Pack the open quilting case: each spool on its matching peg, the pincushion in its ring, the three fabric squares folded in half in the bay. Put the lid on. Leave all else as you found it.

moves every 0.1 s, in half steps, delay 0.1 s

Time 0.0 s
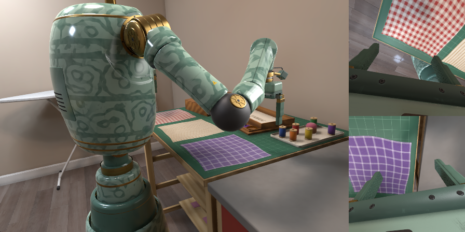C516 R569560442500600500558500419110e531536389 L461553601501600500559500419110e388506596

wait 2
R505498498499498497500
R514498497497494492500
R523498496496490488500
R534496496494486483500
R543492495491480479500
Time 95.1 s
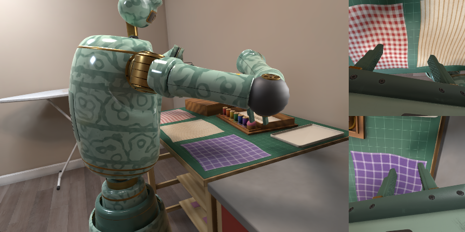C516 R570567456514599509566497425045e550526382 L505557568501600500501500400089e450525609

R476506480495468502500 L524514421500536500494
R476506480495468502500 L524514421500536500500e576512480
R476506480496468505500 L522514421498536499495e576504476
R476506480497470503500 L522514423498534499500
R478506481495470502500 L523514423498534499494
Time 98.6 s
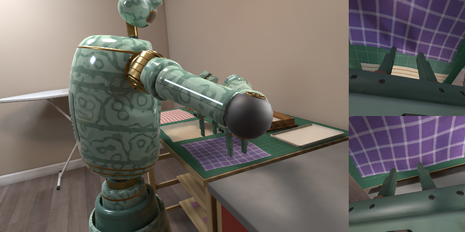C516 R546587435500600500596500528042e534532365 L531587488500600500404500472043e505551553

R496524499e492518499 L500524500
R496520499 L500520500
R498516499 L498516499
R500510500 L500510500
R500506500 L499506502
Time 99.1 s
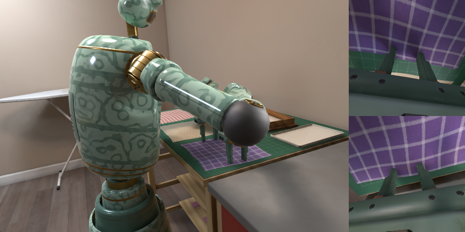C516 R546592435500600500596500528042e533535365 L531592488500600500404500472043e502555552

hold
L500506500500500500497
L500506500500500500496
hold
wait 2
R500504500500500500493 L497506501501500503493
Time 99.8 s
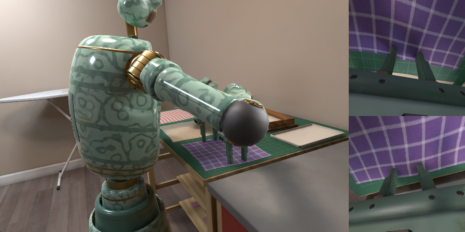C516 R546592435500600500596500528042e533535365 L531592488501600500404501472039e502556552

hold
R498504499500500500493 L497506501500500500493
hold
R500504500500502500493 L497506501499500502493
hold
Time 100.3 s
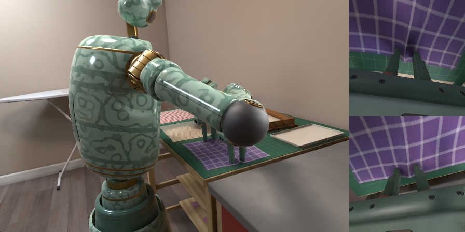C516 R546592435500600500596500528022e533535364 L531592488501600500404501472020e502556552

R501504498500500500493 L500506500502500501493
hold
R501504498500500500494 L498506499499500502495
L499506502499500502500
R500504500498500499496 L497506501500500500497
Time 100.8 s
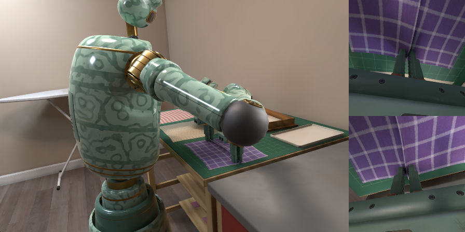C516 R546592435500600501596500528010e533535364 L531592488501600500404500472008e502555552

hold
R500504500499500502497 L498506499499500502497
hold
hold
hold
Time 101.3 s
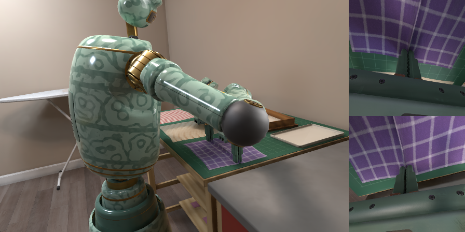C516 R546592435500600500596500528002e533535365 L531592488500600500404500472002e502555552

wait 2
R498498499 L498500499
R498492499 L498494499
R501484498 L498484499
R500476500 L497474501
R500468500 L498468499
R500464500 L500464500
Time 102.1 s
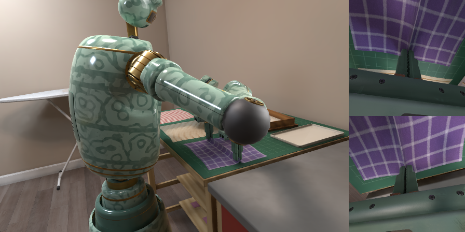C516 R546588435499600500596501528002e534533364 L531588488500600500404500472002e505551553

R500456500 L500458500e518464503
R500452500 L500452500e520460504
R500448500 L500448500e520454504
R503446503 L501446503e520452504
R507446505 L505446504e517450505
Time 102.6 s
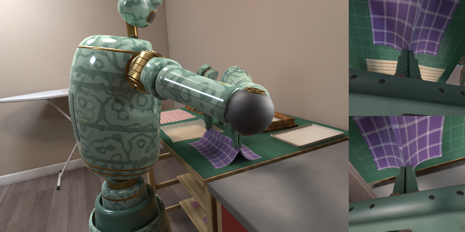C516 R546576435499600500596500528002e536527365 L531576488500600500404500472002e510540555

R509446505 L509446505e517452505
R512448509 L514448508e515452506
R515450510 L515450510e511454504
R517452511 L516450513e509456505
R517454511501500498500 L516454513
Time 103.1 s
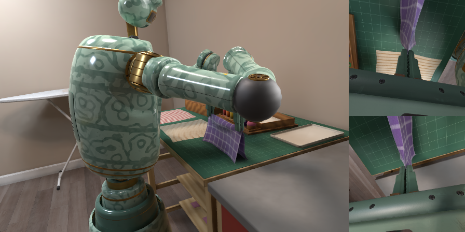C516 R549562437499600500596501528002e541522368 L534562490500600500404500472002e513528556

R515458512 L515460510
R513464510 L515464510e505452508
R512470507 L512470509
R508476507 L509476505
R507482505 L505482504
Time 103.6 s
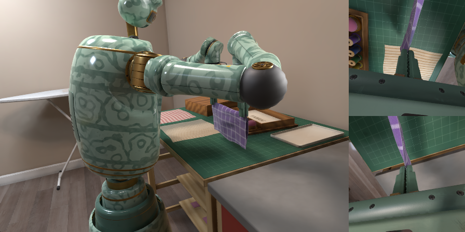C516 R553552440500600501596500528002e544517371 L538553492500600500404500472002e514518558

R505486504 L503486503
L501492503
hold
hold
hold
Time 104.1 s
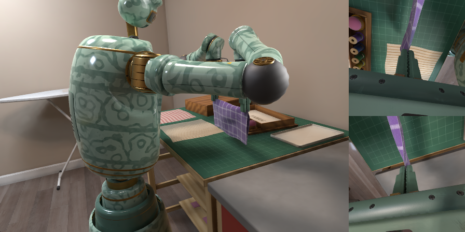C516 R554550441500600501596500528002e545516372 L539550493500600499404500472002e514516558

hold
R500498506 L502498507501500498500
R501498515499502497500 L502498516
R503496525 L505498526501500498500
R505496532501500496500 L505496532501500496500
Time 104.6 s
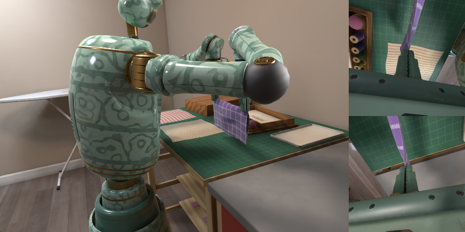C516 R554550443500600500596500527002e547516375 L539550495501600500404501472002e513516561

R506494541501500496500 L506496539
R506494545502500494500 L508494546501502496500
R507494554502502494500 L511494556502502494500
R508494563502502494500 L510494562502502494500e476492546
R509492570501502492500e531500570 L512494569502500494500e471494551
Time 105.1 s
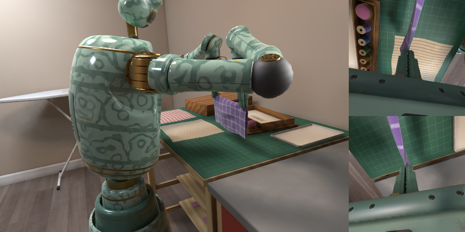C516 R556549454504600501596496526002e554515387 L541549507505600501404505473002e509516571

R510490573503500493500 L514492574503502493500e470502550
R510492575503500493500 L513492576503502493500e469510546
R510492573503502493500 L513492576503502493500
R510492575503502493500 L513492576503500493500
R511492577503502493500 L513492576503500493500
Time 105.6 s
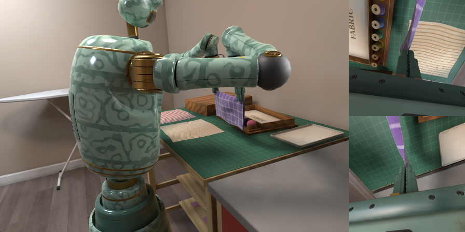C516 R559547474509600502596490525002e560514406 L545547527511599502404511475002e500517583

R511492575504502491500 L513492576503502493500e463498539
R510490575504502491500 L514492574503502493500
R510490573503500493500e501502574 L514492574503502493500
R513492572503500493500 L517494573502502494500
R523494569504502491500 L526494570503502493500
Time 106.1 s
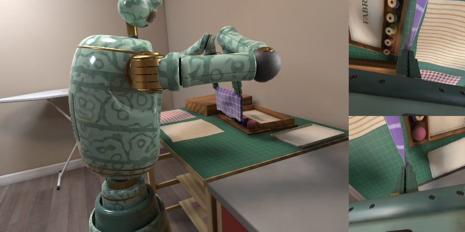C516 R562545494515599504596484524002e561513426 L549545547517599504404517477002e491519592

R533494564504502491500 L535494563504500491500
R548496553502500488500 L550496554502500488500
R561498541504500484500e490526541 L563498542503500486500
R572500530504500484500e490534531 L572500530504500484500
R577502522506500485500e491538524 L576500519504500484500
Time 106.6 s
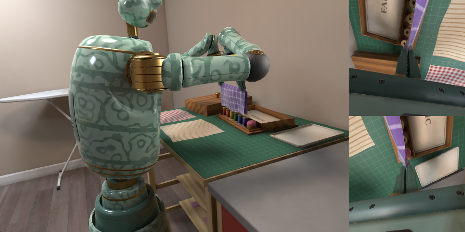C516 R574544508525597506594474522002e559517439 L562544562525597506406526477002e492525590

R577502517504500484500 L578502515506500485500
R578502515504500484500 L578502515506500485500e536528452
R578502515504500484500 L578504515504500484500
R578504515503500486500 L578504515504500484500
R575508516503498486500 L576508515505500483500e530508456
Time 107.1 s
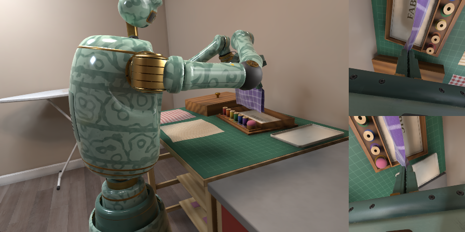C516 R595545513536593509590463521002e556522446 L582546567536593508409537479002e502530578

R571514515504498484500 L571512515505500483500
R564522512503500486500 L564522512503500486500
R554528510504500489500 L554526510502500488500
R542528508503500493500 L543528506504500491500
R535526505503500493500 L535526503503500493500
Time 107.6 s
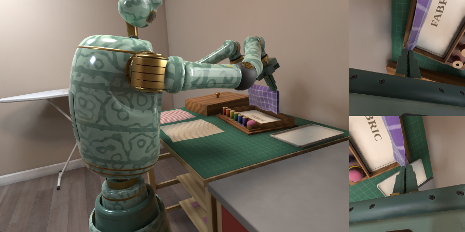C516 R611551517545589511586454520002e554523451 L598551571545589511414546480002e507530570

R528522505 L529520503500500494500
R523520502500500496500 L523516502500500494500
R514512501500500496500 L514510501
R508506501 L509506499
R504502500 L505502498
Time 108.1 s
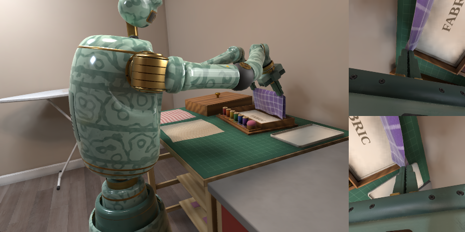C516 R617556519548587511585450520002e553524453 L605556572548587512416550480002e508529567

hold
hold
hold
hold
hold
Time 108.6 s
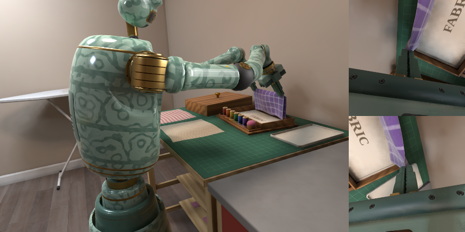C516 R618557519548587511584450520002e553523453 L605557572548587512416550480002e508529567

L499496497
hold
hold
L498498499
hold
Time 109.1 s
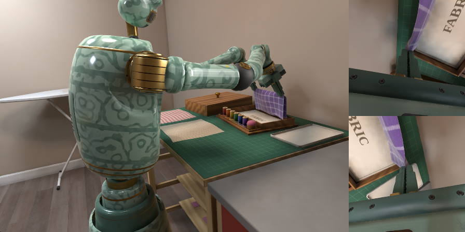C516 R618557518548587511584450520002e553523453 L605556572548587512416550480002e508529567

hold
hold
R497502501 L497502501
R497508503 L495508502
R495514502 L495514502500500500500
R495516502499500502500 L495516502499500502500
